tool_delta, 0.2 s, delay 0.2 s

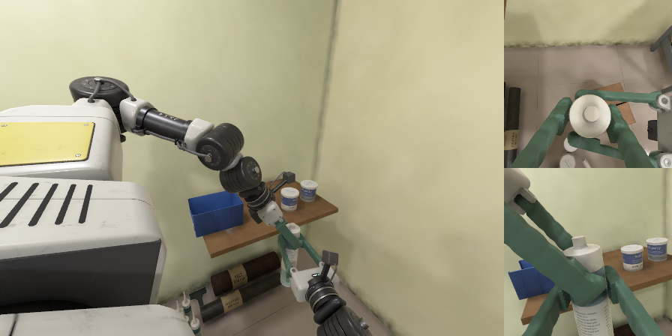R 111 418 448, -22 1 98, 98 0 22, 38. L 112 398 443, 56 82 12, 22 -1 -97, 43. Camera 604, 0 39 92, 100 0 0

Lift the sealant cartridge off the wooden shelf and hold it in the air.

R501500499500500500490 L500500500499500501523
